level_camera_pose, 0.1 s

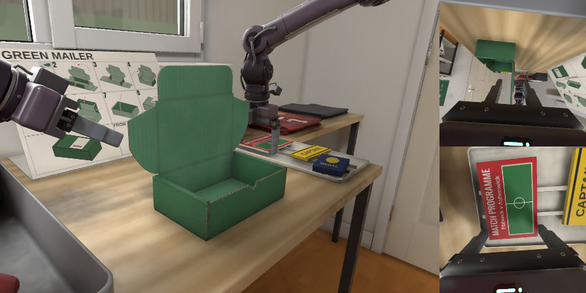R 117 252 839, 7 99 8, 75 0 -66, 110. L -164 120 425, 59 51 63, -73 0 68, 45. Base. Camera 276, 1 30 95, 100 -4 0
R529563460507599508575500434110 L459530356559551563427500568045 B500500500

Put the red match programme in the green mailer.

R529563460507599508575500434095
